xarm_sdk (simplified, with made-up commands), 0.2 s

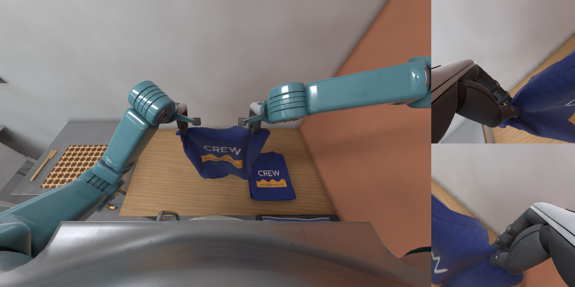R 421 -130 1392, 0 0 -100, 100 0 0, 2, tips 13 31 124, 21 47 124, 4 49 127. L 422 114 1391, -1 0 -100, -100 1 1, 0, tips 21 -34 125, 21 -50 126, 4 -46 125. Base. Head 0 55. Camera 82 0 1781, 57 0 -82, 0 -100 0
right.set_servo_cartesian([420.6, -130.3, 1391.9, -179.8, 0.1, 90.0])
right.set_gripper_position(14)
right.move_thumb(13.3, 31.2, 124.4)
right.move_index(21.0, 46.8, 124.5)
right.move_middle(4.3, 48.9, 126.5)
left.set_servo_cartesian([421.9, 113.8, 1390.7, 179.7, 0.1, -90.3])
left.set_gripper_position(0)
left.move_thumb(20.5, -34.5, 124.6)
left.move_index(21.0, -50.0, 125.5)
left.move_middle(4.4, -45.7, 125.1)
base.move(0.0, 0.0, 0.0)
head.move(0.1, 54.9)

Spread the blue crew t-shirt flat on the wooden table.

right.set_servo_cartesian([420.7, -131.3, 1373.9, -179.8, 0.1, 90.0])
right.set_gripper_position(0)
right.move_thumb(19.5, 71.0, 105.5)
right.move_index(18.1, 23.7, 111.5)
right.move_middle(5.3, 34.0, 117.4)
left.set_servo_cartesian([421.9, 113.8, 1373.7, 179.7, 0.1, -90.2])
left.move_thumb(20.6, -72.8, 104.9)
left.move_index(18.1, -23.7, 111.1)
left.move_middle(5.6, -34.2, 117.4)
base.move(0.0, -0.1, 0.0)
